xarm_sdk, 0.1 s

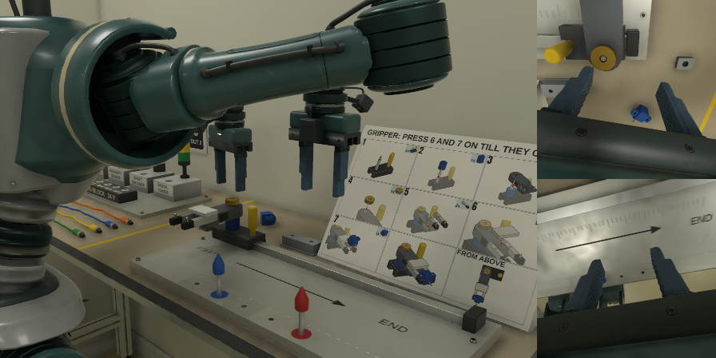R 358 -268 181, -1 0 -100, 3 -100 0, 55. L 425 39 124, 0 0 -100, 20 98 0, 74. Base. Camera -284 -775 388, 69 68 -23, 70 -71 0
right.set_servo_cartesian([357.8, -268.2, 181.5, -180.0, 0.5, 1.5])
right.set_gripper_position(422)
left.set_servo_cartesian([425.5, 39.3, 123.7, 180.0, 0.1, 168.3])
left.set_gripper_position(571)
base.move(0.0, 0.0, 0.0)

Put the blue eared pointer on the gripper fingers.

right.set_servo_cartesian([357.7, -268.3, 181.7, -180.0, 0.5, 1.4])
left.set_servo_cartesian([476.7, 52.2, 115.7, 179.4, 0.4, 161.3])
base.move(-0.2, 0.0, 0.0)
